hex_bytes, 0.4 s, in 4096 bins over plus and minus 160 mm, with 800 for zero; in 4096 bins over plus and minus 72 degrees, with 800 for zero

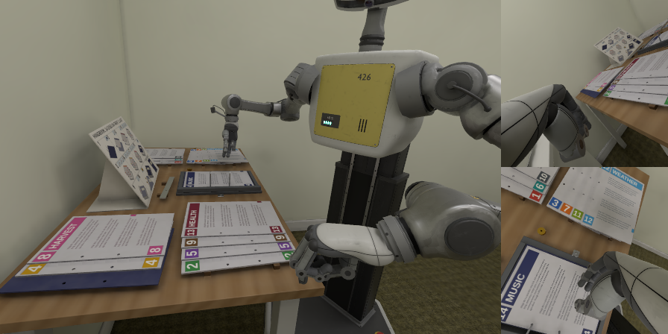R -99 303 1119, -4 74 -67, 4 67 74, 23, tips 15 31 134, 26 70 136, 7 70 135, -11 43 71. L 111 309 345, -36 93 8, 91 37 -20, 0, tips 22 -48 87, 19 -51 134, 6 -47 80, -11 -43 72. Base. Camera 1180, 2 31 95, 100 -6 0

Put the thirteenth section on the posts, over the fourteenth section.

7E37FE7EF800800800C6080080080080080080080080080080080080080E8147E98047FE801FFF8008008008008008008008008008008008003217F393A
